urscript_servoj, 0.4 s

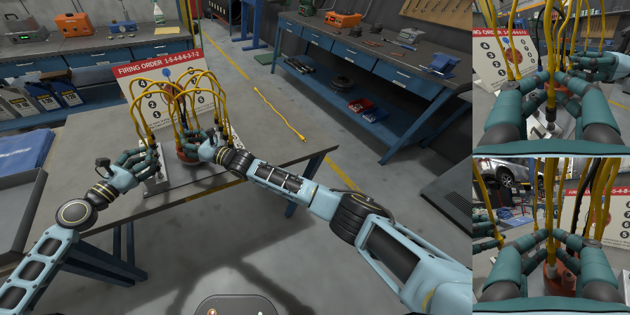R joints 49 11 -72 74 33 3 107, 581 169 169, 53 85 -1, 85 -53 -1, 3, tips 18 -10 130, 19 9 129, -19 13 130, -19 -12 130. L joints -26 39 10 121 103 -15 27, 505 271 172, 90 -43 -4, -43 -90 0, 3, tips 18 11 129, 19 -9 129, -19 -12 130, -19 13 130. Torso joints 752. Base. Head 0 49. Camera 129 1 589, 66 0 -75, 0 -100 0
servoj([0.8614, 0.1928, -1.2488, 1.2874, 0.5746, 0.0586, 1.8688]) # right
rq_move(247) # right
set_thumb([0.018, -0.010, 0.130]) # right
set_index([0.019, 0.009, 0.129]) # right
set_middle([-0.019, 0.013, 0.130]) # right
set_ring([-0.019, -0.012, 0.130]) # right
servoj([-0.4493, 0.6870, 0.1733, 2.1131, 1.7946, -0.2619, 0.4686]) # left
rq_move(247) # left
set_thumb([0.018, 0.011, 0.129]) # left
set_index([0.019, -0.009, 0.129]) # left
set_middle([-0.019, -0.012, 0.130]) # left
set_ring([-0.019, 0.013, 0.130]) # left
set_torso([0.752])
set_base([0.000, 0.000, 0.0000])
set_head([-0.0017, 0.8508])

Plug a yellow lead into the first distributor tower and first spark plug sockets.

servoj([0.8598, 0.1724, -1.2772, 1.2244, 0.5750, 0.1063, 1.8720]) # right
rq_move(255) # right
set_thumb([0.018, 0.008, 0.121]) # right
set_index([0.019, -0.016, 0.114]) # right
set_middle([-0.019, -0.014, 0.115]) # right
set_ring([-0.019, 0.016, 0.114]) # right
servoj([-0.4242, 0.6154, 0.1628, 2.0635, 1.8232, -0.3142, 0.3771]) # left
rq_move(255) # left
set_thumb([0.018, -0.010, 0.118]) # left
set_index([0.019, 0.021, 0.109]) # left
set_middle([-0.019, 0.022, 0.108]) # left
set_ring([-0.019, -0.021, 0.109]) # left
